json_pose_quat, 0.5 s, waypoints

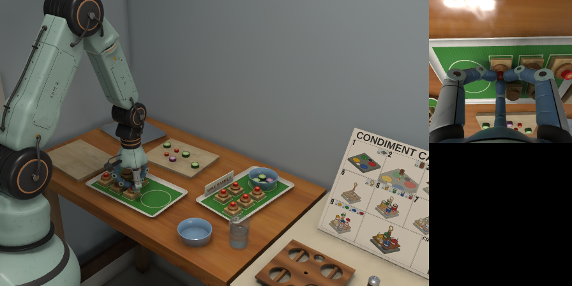R 332 11 828, 0 0 -100, 51 86 0, 10, tips 0 -15 131, 13 7 132, -8 5 132. Base. Camera -535 -900 1663, 72 51 -48, 59 -81 3
{"arm": {"position": [0.332, 0.011, 0.828], "rotation": [0.002, -0.265, -0.964, 0.001], "gripper": 0.010, "thumb": [0.000, -0.015, 0.131], "index": [0.013, 0.007, 0.132], "middle": [-0.008, 0.005, 0.132]}, "base": [0.000, 0.000, 0.000]}

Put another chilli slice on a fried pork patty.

{"arm": {"rotation": [0.001, -0.265, -0.964, 0.001], "gripper": 0.026, "thumb": [0.000, -0.024, 0.133], "index": [0.019, 0.012, 0.132], "middle": [-0.019, 0.011, 0.132]}}
